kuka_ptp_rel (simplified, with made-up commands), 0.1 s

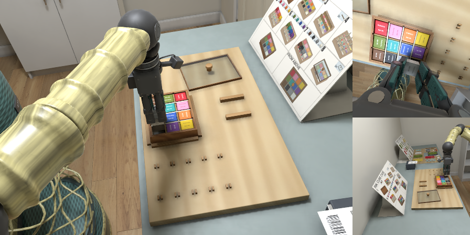R joints 139 57 53 124 114 82 70, 577 -255 109, 0 0 -100, -21 -98 -1, 32. Torso joints 443. Camera 498 -866 691, 15 69 -71, 95 -30 -10

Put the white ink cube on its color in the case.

PTP_REL {A1 -0.05, A2 0.47, A3 -0.25, A4 0.27, A5 -0.34, A6 0.06, A7 -0.65}
GRIP(0.0)
